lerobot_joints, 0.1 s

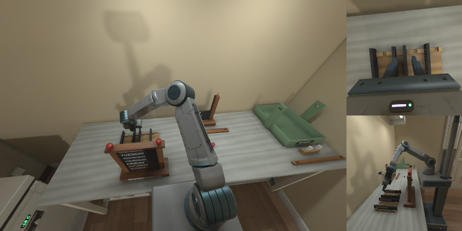R joints -5 56 49 97 98 -51 96, 575 332 131, 40 -1 -92, -3 -100 0, 37. Torso joints 605. Base. Camera 4 139 799, 70 -10 -71, -14 -99 0
{"j1.pos": -4.9, "j2.pos": 55.6, "j3.pos": 49.3, "j4.pos": 97.2, "j5.pos": 98.0, "j6.pos": -51.1, "j7.pos": 96.1, "grip.pos": 34, "t1.pos": 604.7, "forward.pos": 0.0, "left.pos": 0.0, "turn_left.pos": 0.0}

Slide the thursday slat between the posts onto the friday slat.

{"j1.pos": -5.1, "j2.pos": 55.9, "j3.pos": 49.0, "j4.pos": 97.2, "j5.pos": 97.6, "j6.pos": -50.9, "j7.pos": 96.5, "grip.pos": 34, "t1.pos": 604.6, "forward.pos": 0.0, "left.pos": 0.0, "turn_left.pos": 0.0}
